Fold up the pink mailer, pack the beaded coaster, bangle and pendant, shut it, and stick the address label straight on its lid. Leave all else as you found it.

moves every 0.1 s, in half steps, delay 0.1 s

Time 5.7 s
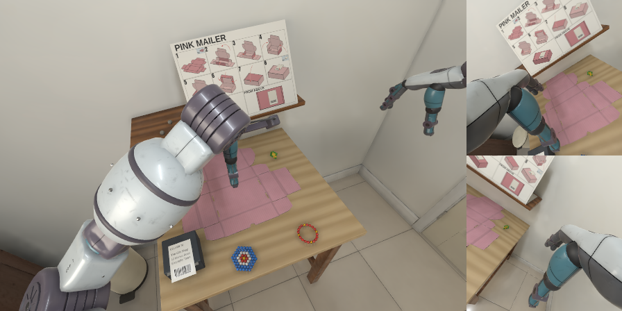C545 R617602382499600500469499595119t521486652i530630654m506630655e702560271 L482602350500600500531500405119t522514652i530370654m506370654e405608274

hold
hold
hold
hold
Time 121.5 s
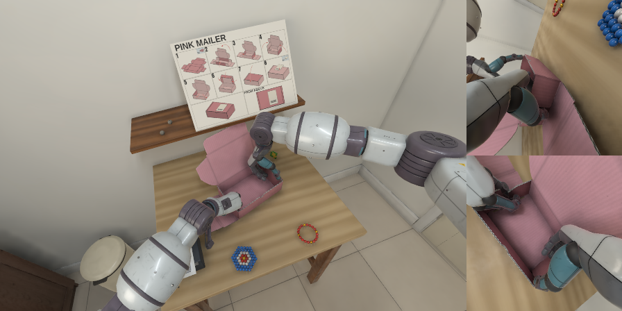C545 R518672391551582474434557549056t522521653i530595655m506599655e610608344 L472685369478579557408502461000t517451652i525434655m506435654e397643236

Rt499495500i500505500m500501500
Rm499502500
Ri500503500
hold
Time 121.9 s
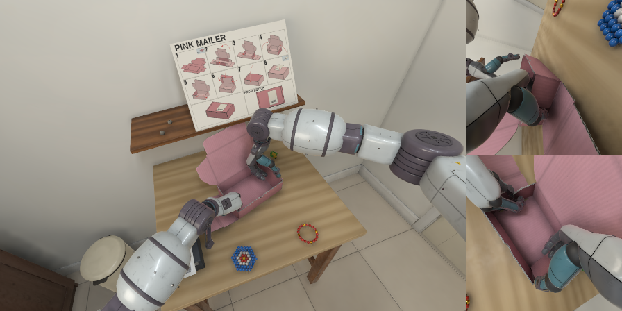C545 R518671391553580472433560545061t521518653i530599655m506599654e607607345 L472685369478579557408502461000t517451652i525434655m506435654e397643236

R497506507m499502500
R495506507498500498500
R493508509495502493500
R491510509494502491500
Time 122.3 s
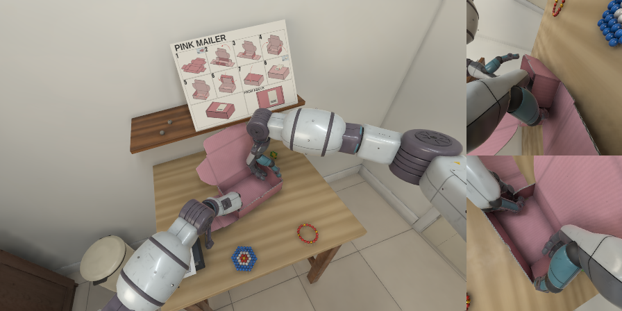C545 R518670391554579472434561544063t521517653i530600655m506600654e606606345 L472685369478579557408502461000t517451652i525434655m506435654e397643236

Rm500501501
hold
Rm500500501
hold
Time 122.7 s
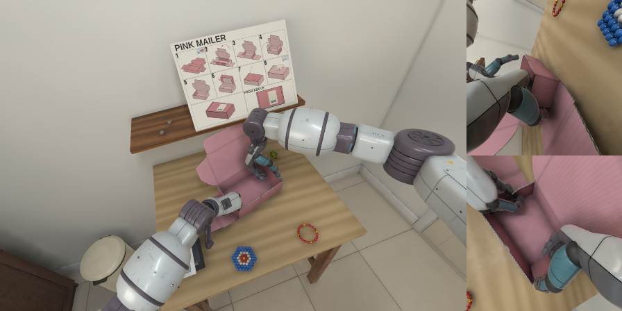C545 R517670391556577470436563544063t521517653i530600655m506601655e603606345 L472685369478579557408502461000t517451652i525434655m506435654e397643236

R502510500t500497500i500503500m499503500
R516518483500502502500t500494500i500505500m499506500
R524524474503506508500t500497500i500502500m500503500
R521528478508508513500t500496500i500504500m500505500
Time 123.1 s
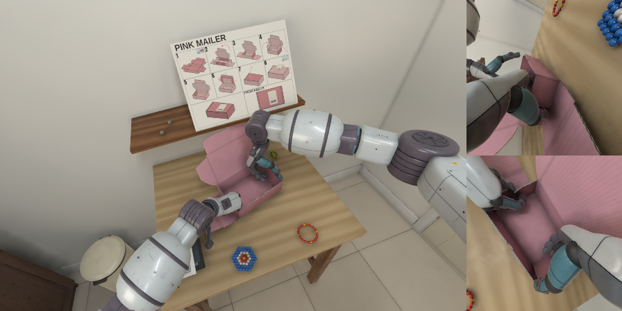C545 R519672388555578470436562545070t521513653i530603655m505605655e606607345 L472685369478579557408503461000t517451652i525434655m506435654e397643236

R510526488515512518500t500498500i500502500m500502500
R499526496518514522500t500496500i500505500m500505500
R493526505520516525500t500498500i500501500m500502500
R491526507520516525500t500497500i500502500m500503500
